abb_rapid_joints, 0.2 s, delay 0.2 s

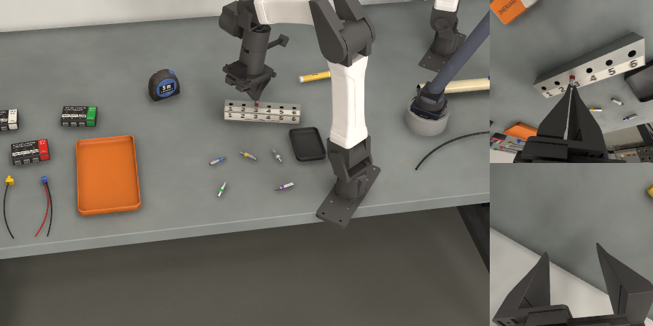R joints 11 3 102 75 89 9, 299 -241 120, 1 2 -100, -4 100 2, 75. L joints 18 10 106 65 101 95, 356 194 61, 4 18 -98, -97 23 0, 4. Camera -279 1409 1209, 34 -62 -71, -87 -50 3
T_ROB_R: MoveAbsJ [11.5,3.0,101.6,74.7,88.9,9.3], vmax, fine, tool0;
T_ROB_R: g_MoveTo 75.0;
T_ROB_L: MoveAbsJ [17.8,10.5,105.6,64.8,100.9,94.9], vmax, fine, tool0;
T_ROB_L: g_MoveTo 4.3;

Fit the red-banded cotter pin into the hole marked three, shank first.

T_ROB_L: MoveAbsJ [17.9,10.5,105.6,64.8,101.3,95.3], vmax, fine, tool0;
T_ROB_L: g_MoveTo 44.3;
